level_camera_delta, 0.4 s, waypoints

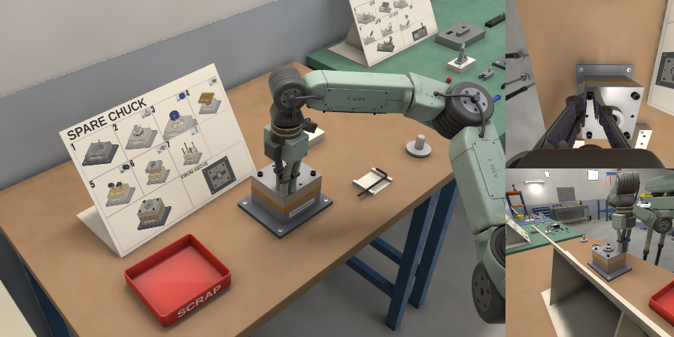R 65 763 886, 0 100 0, -66 0 75, 10. Base. Camera 880, 0 63 78, 100 1 0

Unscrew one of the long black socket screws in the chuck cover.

R500501500500394500490 B500500500
